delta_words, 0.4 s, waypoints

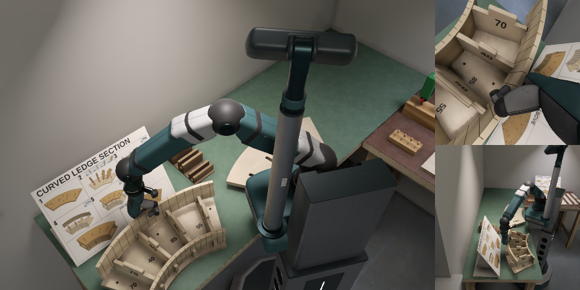R -224 1232 800, 52 77 35, -62 63 -47, 0, tips 44 45 78, 20 35 76, 6 36 72. Base. Camera 1322, 0 75 66, 100 0 0

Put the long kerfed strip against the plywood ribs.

R left 2 up 2 away 2t495502497i500500497m500500500 B500500500
